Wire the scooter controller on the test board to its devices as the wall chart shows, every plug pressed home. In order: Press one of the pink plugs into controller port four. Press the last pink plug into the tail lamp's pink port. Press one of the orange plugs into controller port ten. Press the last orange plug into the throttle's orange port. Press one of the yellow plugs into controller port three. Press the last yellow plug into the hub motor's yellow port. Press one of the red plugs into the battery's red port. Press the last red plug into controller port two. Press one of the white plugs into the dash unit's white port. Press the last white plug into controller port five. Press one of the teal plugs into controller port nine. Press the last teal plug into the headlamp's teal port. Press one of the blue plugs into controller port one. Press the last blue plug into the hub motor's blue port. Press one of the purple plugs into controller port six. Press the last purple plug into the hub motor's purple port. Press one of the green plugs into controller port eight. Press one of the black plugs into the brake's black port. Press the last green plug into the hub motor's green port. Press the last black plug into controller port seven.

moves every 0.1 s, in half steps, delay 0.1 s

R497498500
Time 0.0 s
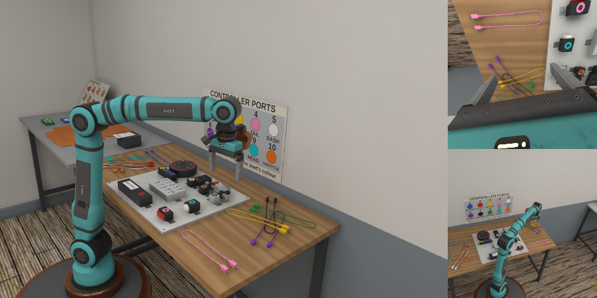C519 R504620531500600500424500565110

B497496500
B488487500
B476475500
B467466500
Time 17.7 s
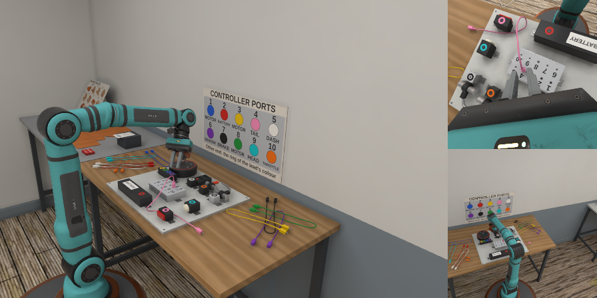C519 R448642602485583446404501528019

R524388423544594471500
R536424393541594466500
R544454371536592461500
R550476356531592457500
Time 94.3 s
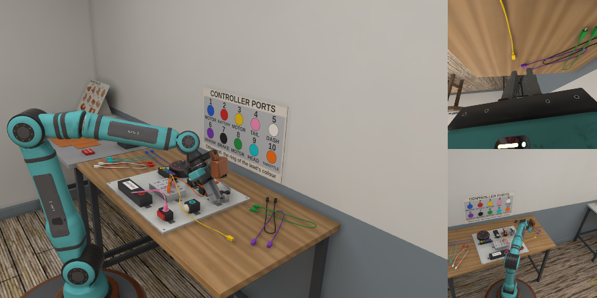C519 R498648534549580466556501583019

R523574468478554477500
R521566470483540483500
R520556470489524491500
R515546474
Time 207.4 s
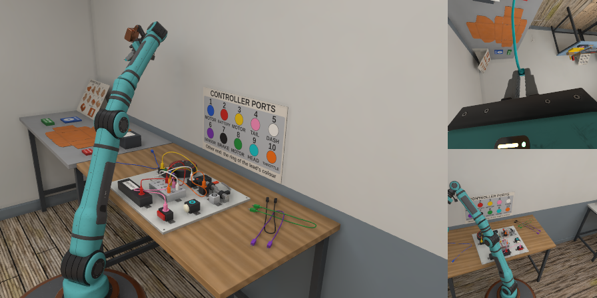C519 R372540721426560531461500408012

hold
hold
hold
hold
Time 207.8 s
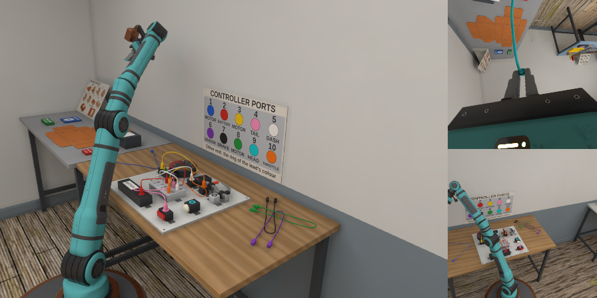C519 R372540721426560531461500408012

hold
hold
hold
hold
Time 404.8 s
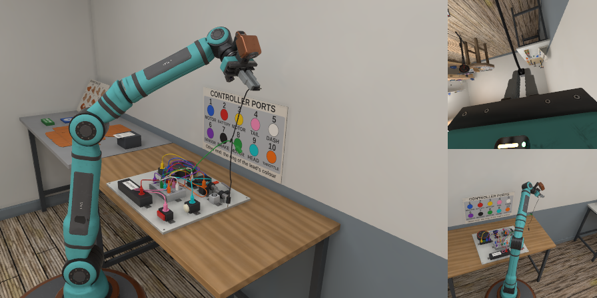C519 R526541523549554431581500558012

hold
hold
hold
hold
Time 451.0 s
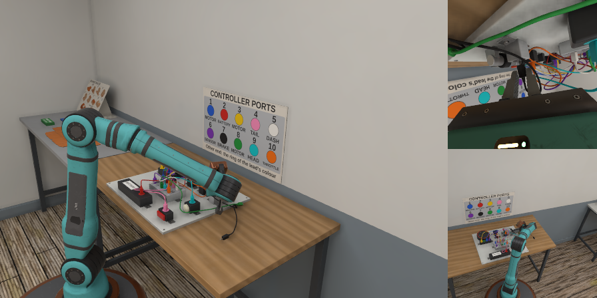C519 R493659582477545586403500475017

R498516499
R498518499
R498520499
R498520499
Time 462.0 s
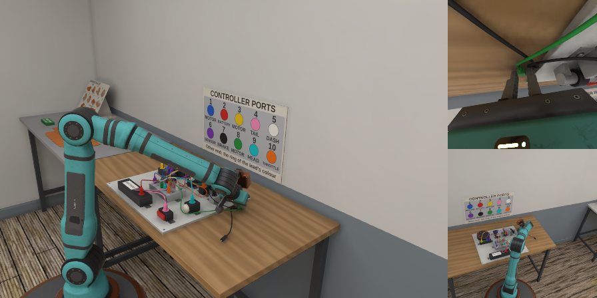C519 R522675575531576557412500548019

hold
R497498499500500500481
hold
hold
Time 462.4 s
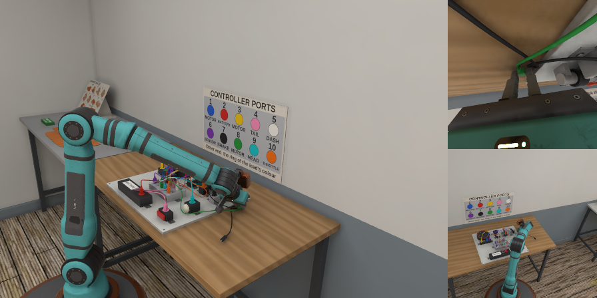C519 R522675575531576557412500548012

hold
hold
hold
hold
R497488499
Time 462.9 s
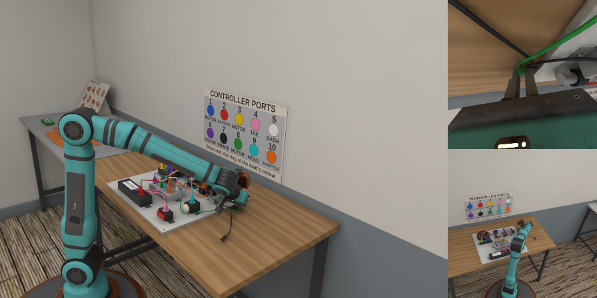C519 R522675575531576557412500548012

R496476497498496501500
R490450494492488502500
R482422492485476506500
R469392484473458509500
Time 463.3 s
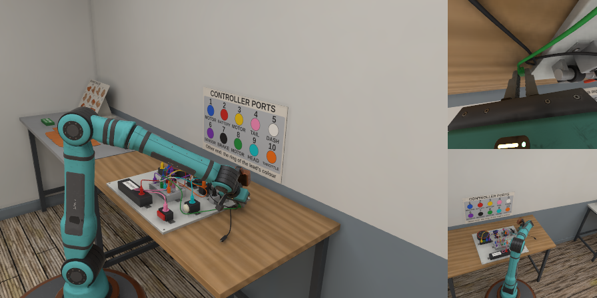C519 R522672575529577557411500545012

R457368476463442511500
R445354467455428511500
R434346459448418509500
R420342455450414505500
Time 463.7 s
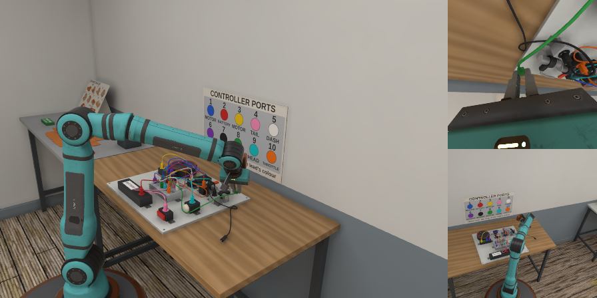C519 R516653572510587547402502518012

R410340453454412502500
R400338450466416498500
R395336448476424497500
R389336454484438496500
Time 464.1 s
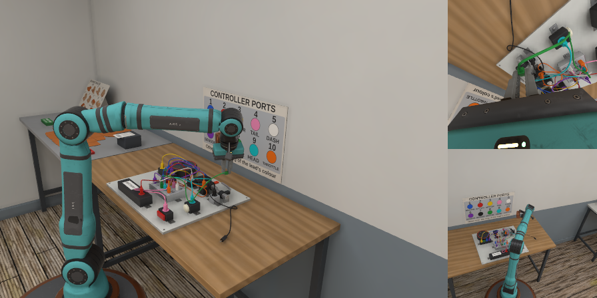C519 R503630565494596527404501473012

R386336464488450498500
R382338480488460497500
R382342494486462493500
R386354511480456486500
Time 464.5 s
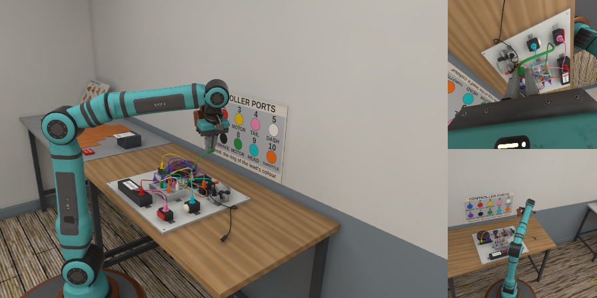C519 R484603560490598517416500446012

R394368525477448481500
R408392540475442477500
R424412551475440474500
R439432555478444476500
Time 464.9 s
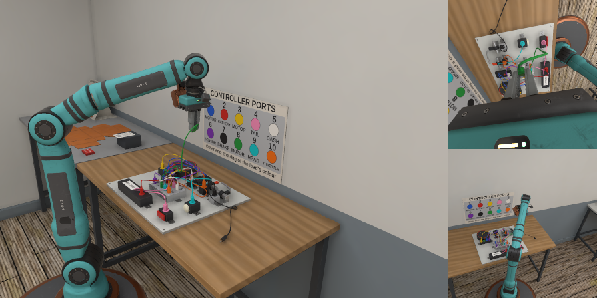C519 R471586563497600504431501428012

R453448552483452478500
R468466537489468486500
R480480520495482492500
hold
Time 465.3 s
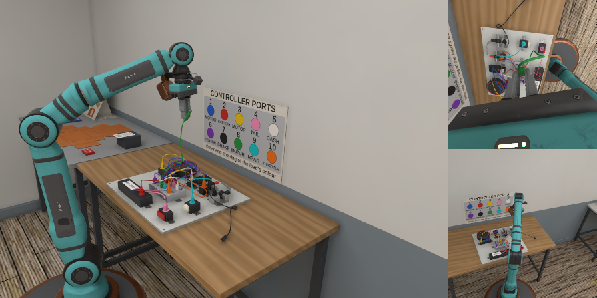C519 R464579571508600495450500413012

R497496502
hold
hold
R491496521499488494500
R484494545496476489500
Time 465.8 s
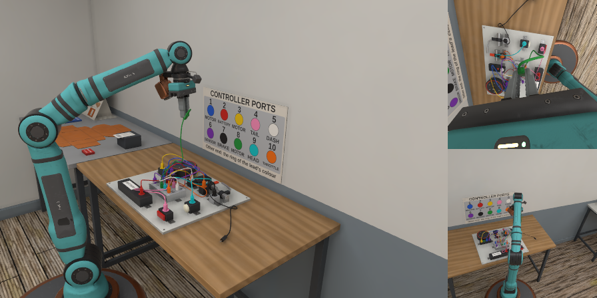C519 R464578572508600495452500412012

R474492578491460480500
R467494599491450473500
R461506617492442466500
R459522627495434462500
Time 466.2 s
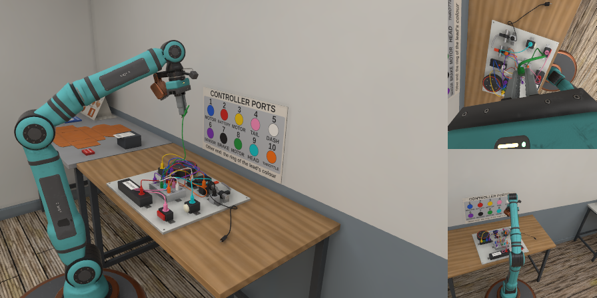C519 R460578585522597494473500404012

R457552636498426457500
R456578643501418453500
R453602645506414453500
R452616645511412456500
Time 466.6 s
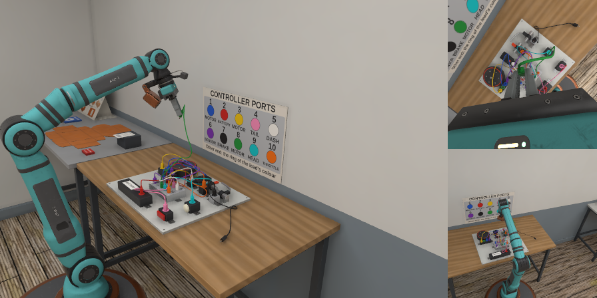C519 R455586603541591502507500400012

R446626640512420465500
R443634632513432472500
R437642622511448483500
R432650610508462488500
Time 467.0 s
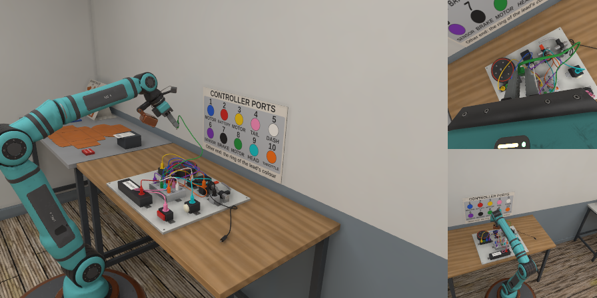C519 R447607627552581528548499412012

R429656598506472494500
R427658589506478494500
R432656575506480494500
R442650562507482493500
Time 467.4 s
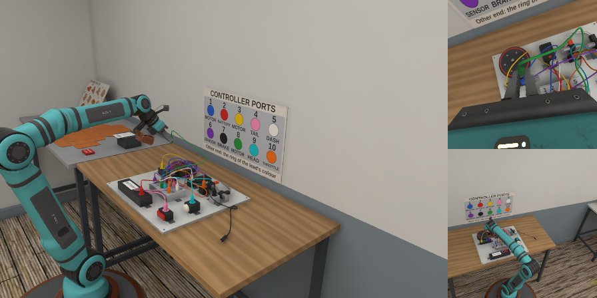C519 R438628639552578536558499419012

R455634544506484495500
R471618528505488496500
R483598515
R492578504
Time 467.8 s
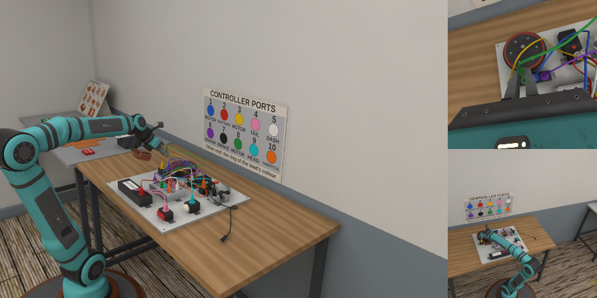C519 R431648647551575542564499423012

R494560500
R497544497
R498528499
R498518499
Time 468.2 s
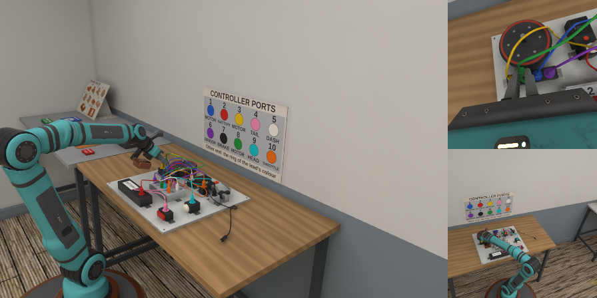C519 R431657647551575543565500424012

hold
hold
hold
hold
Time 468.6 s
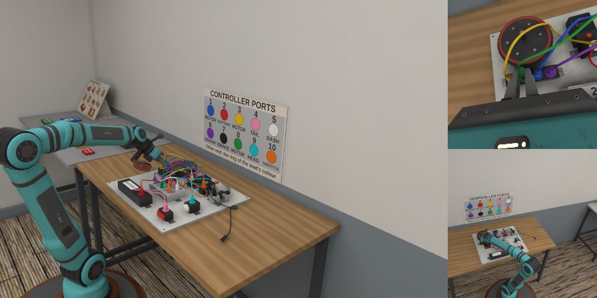C519 R431659647550575543565500424012

hold
hold
R500498497
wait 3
R497502495
R494506492501500498500
R492510491
R492512494
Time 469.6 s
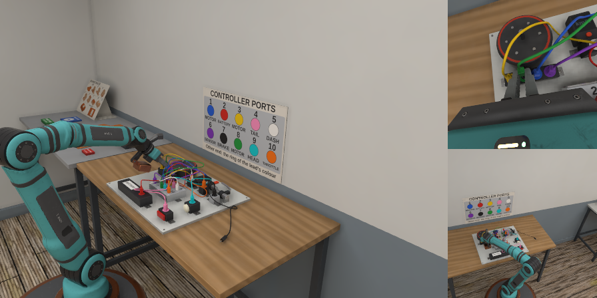C519 R431660647551575543565500424012

R494514495
R497512497
R497508497
hold
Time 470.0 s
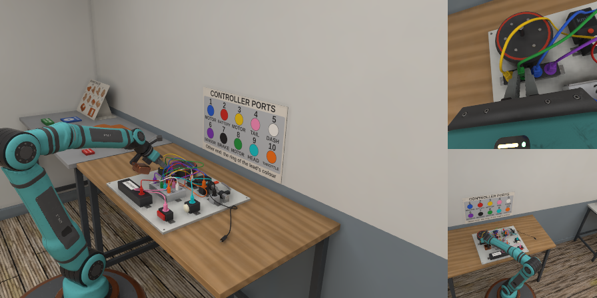C519 R430662646551574544565500424012

hold
hold
R500508497
R500514497
R500520497
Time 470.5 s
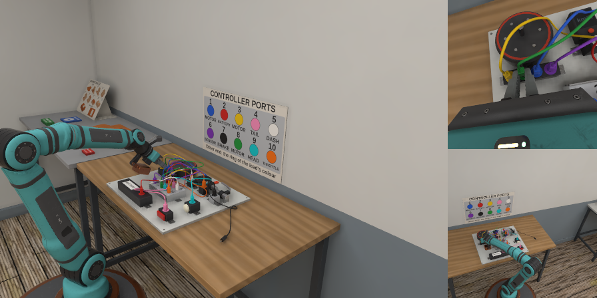C519 R430662646551574544565500424012

R498522499
hold
hold
R498508499
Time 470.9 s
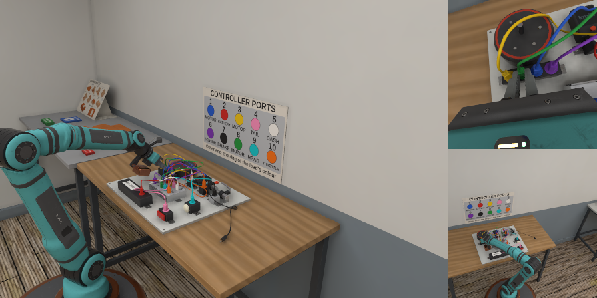C519 R430664646552573544565500424012

R498504499
R500500497
R500496497
R500494497
hold
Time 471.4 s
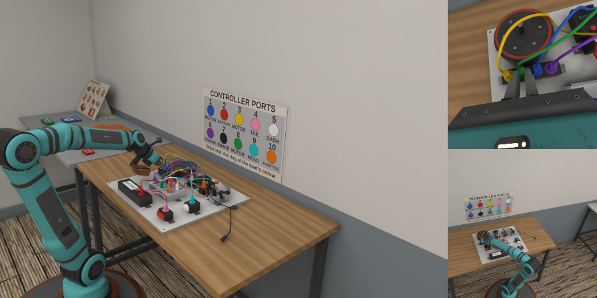C519 R430664646551574544565500424012

hold
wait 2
R498492499
hold
hold
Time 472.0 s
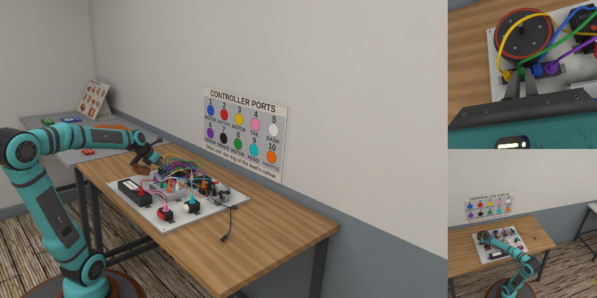C519 R430664646551575543565500424012

R498492499501500498510
R500492497501500498507
hold
hold
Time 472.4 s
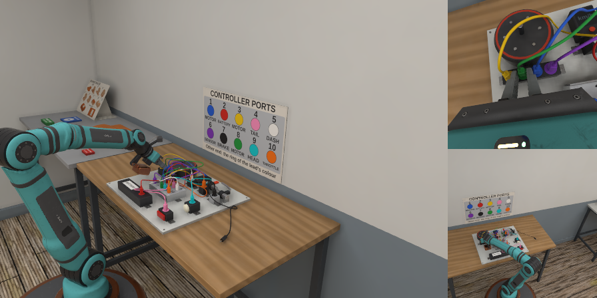C519 R430663646551575543565500424019

R498498499
R495490496
R491476492
R486452488499506502500
R482424484499516504500
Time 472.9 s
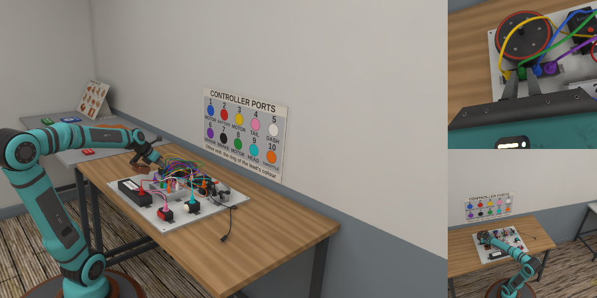C519 R429660645551575543565500424019

R480394480495534509500
R482372478493552512500
R489356474490576520500
R500348471491594525500
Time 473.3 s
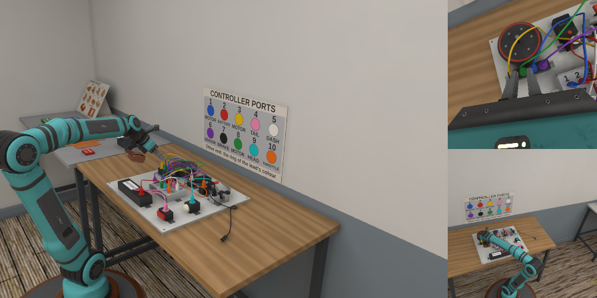C519 R427646643554578532551500414019

R512348464493608530500
R526354452494614532500
R541374435499616533500
R558398418504618532500
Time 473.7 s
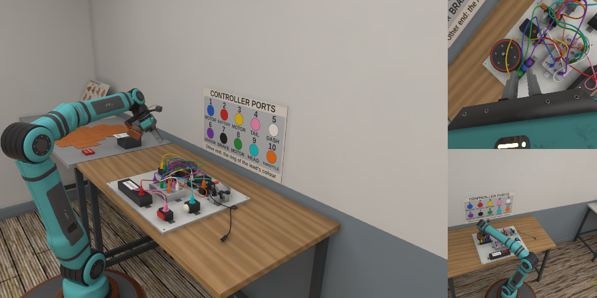C519 R430622636548588497492501400019

R572430402509616531500
R583456390513616530500
R588478382518614527500
R591490379520612523500
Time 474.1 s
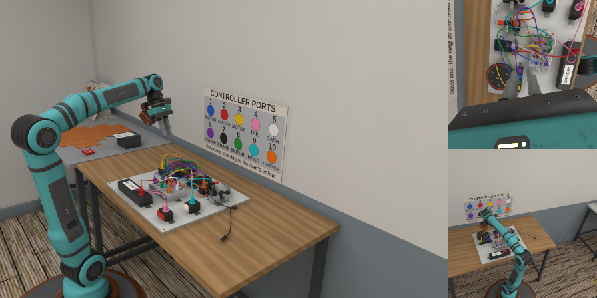C519 R439613624528594482443501418019

R592496379524608520500
R594498380525608515500
R594498381526608511500
R597498379528610507500
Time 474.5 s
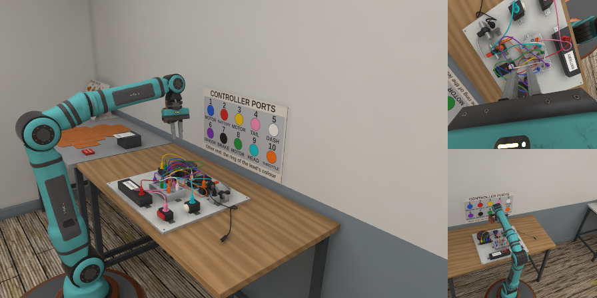C519 R453613606507598484408501462019

R598500377531612502500
R602500374533614498500
R605502372532616491500
R606504371531616488500
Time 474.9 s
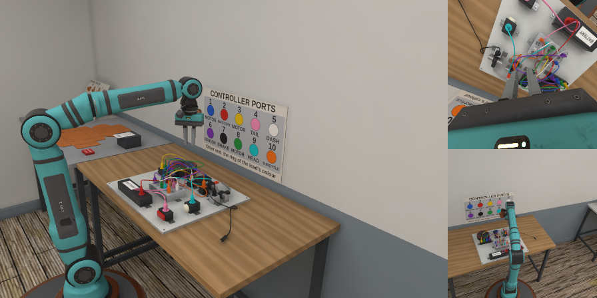C519 R470613586500600501403500526019

R604510372528618482500
R601520377525618478500
R592534387522618474500
R582544399517618471500
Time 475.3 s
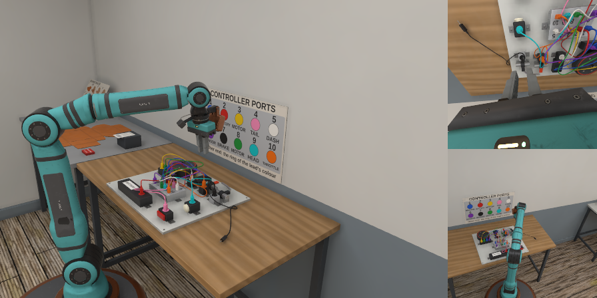C519 R486615568513599511436500577019

R572552411514618467500
R562554421509620466500
R556556428504620465500
R551554432498618465500
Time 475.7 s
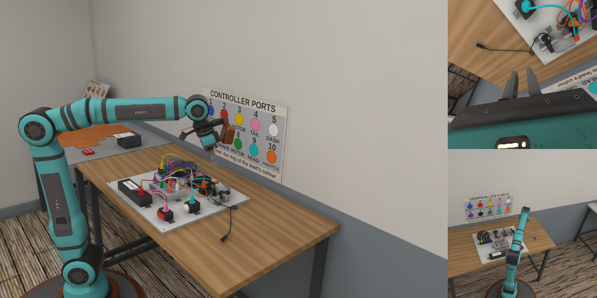C519 R496623555533594503493500600019

R549552435493618463500
R549552436487618465500
R547554437482618467500
R545558441479618470500
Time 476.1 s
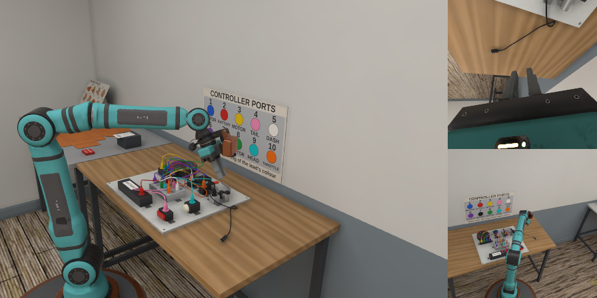C519 R502630547541589479545501589019

R540562446475618473500
R533566452471618478500
R527574457468618482500
R522578462464618489500
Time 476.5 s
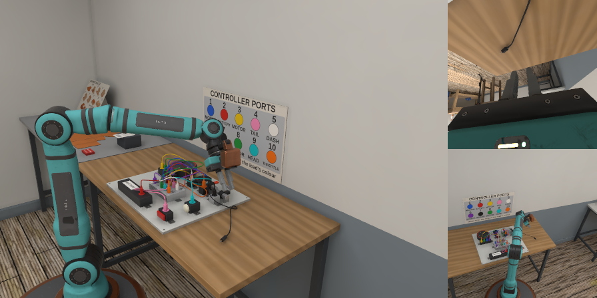C519 R508640539528579446588500547019

R519582467463616495500
R515582469465614499500
R510580469468604502500
R503576466474588505500
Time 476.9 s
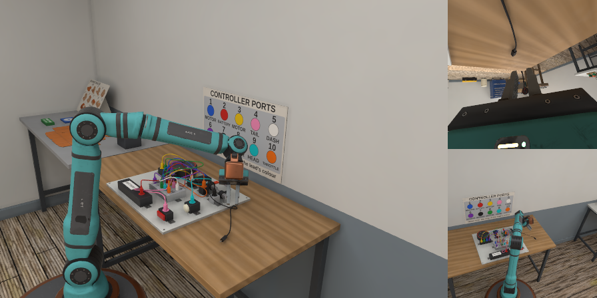C519 R512652534492568427599500489019

R496568466481566507500
R490558466487544506500
R486546469
R486534474
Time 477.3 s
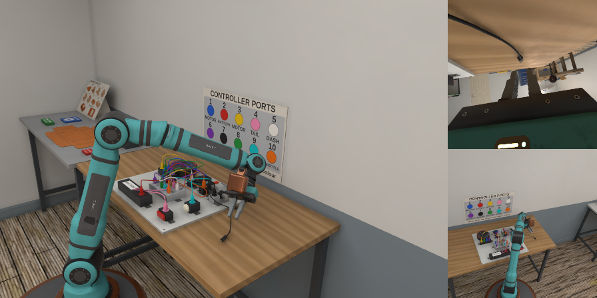C519 R512663529465560428590500456019

R487526479
R490518485
R493510490
hold
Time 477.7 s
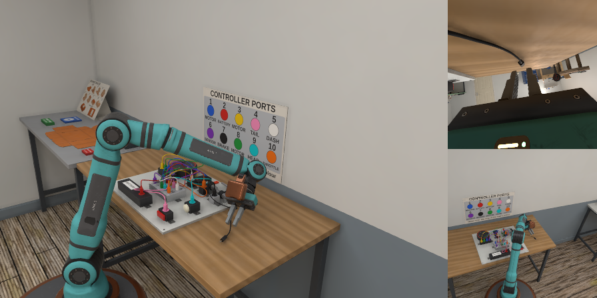C519 R510667526462559428589500453019

R496500497
hold
hold
R494504492500502500508
R489510483500504500500
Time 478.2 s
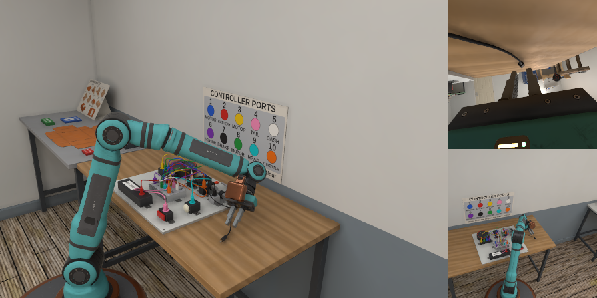C519 R510668525462559428589500453019

R480520470500506500500
R475528461500506500500
R474530460500506500500
R477528463
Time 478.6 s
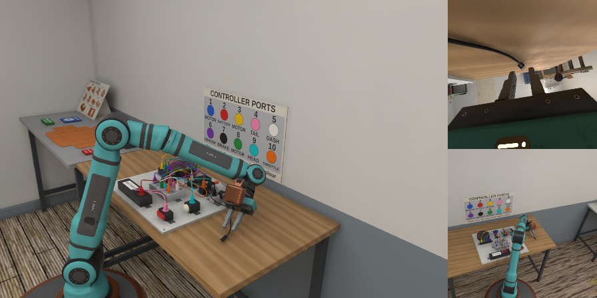C519 R507671521460559430587500451027

R482520473
R486514480
hold
R494502494
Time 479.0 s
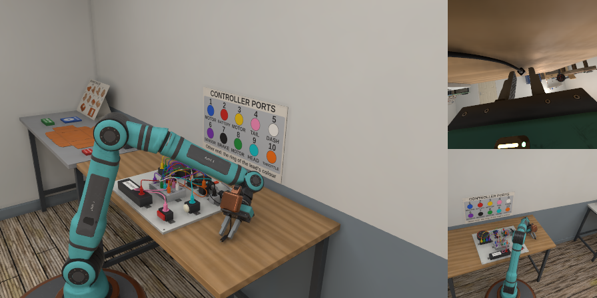C519 R505675517459559430587500450027

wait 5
R496496500
hold
hold
R497498502500500500473
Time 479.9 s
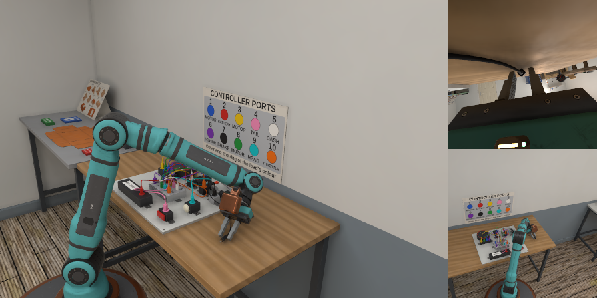C519 R504675516459559430587500450027

R498498501
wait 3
R497498499
hold
hold
R497488499500498500500
R497478499502496499500
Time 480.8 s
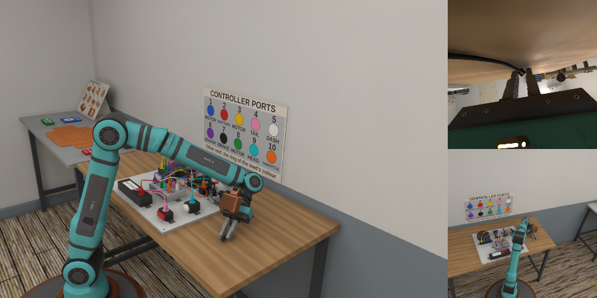C519 R504675517459559430587500450016

R498458504505484497500
R498438508509468495500
R498420513517446493500
R497410517523424493500
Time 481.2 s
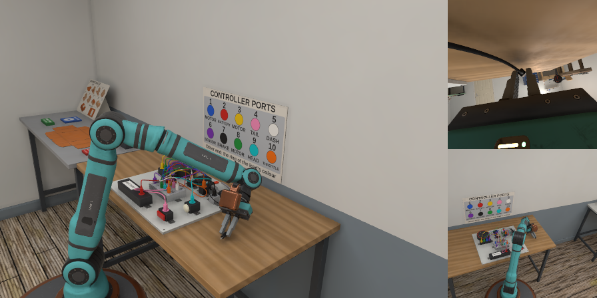C519 R505671517464560429589501455016

R498406522532406493500
R498404528534394496500
R499402531536390500500
R497402532536386505500
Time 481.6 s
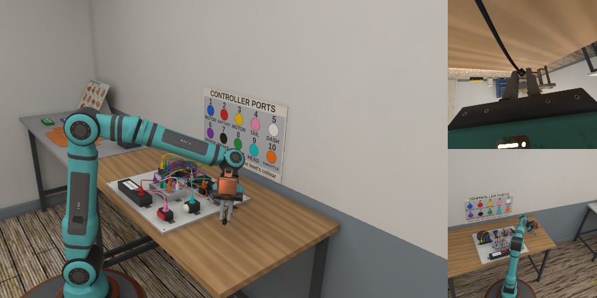C519 R505658520496571430600502496016

R497404532535388510500
R495404534534388513500
R493406536530390517500
R491408539527390521500
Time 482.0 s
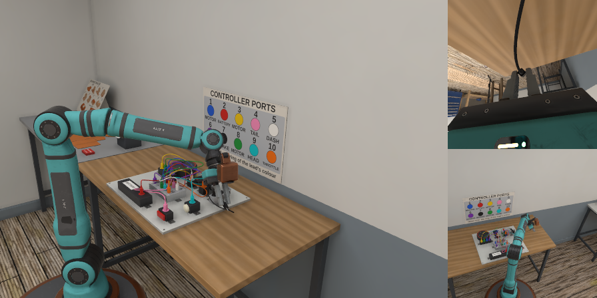C519 R504644524527584452586502552016

R489410542524388525500
R485410546520388531500
R484410547515386533500
R482410549510386535500
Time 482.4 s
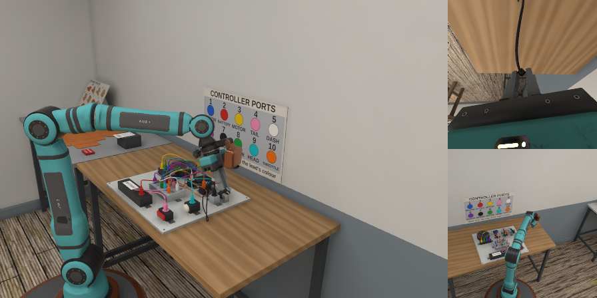C519 R503629531533593485537502593016

R480408550505384536500
R478406552500384536500
R474398558494382534500
R473390563492380529500
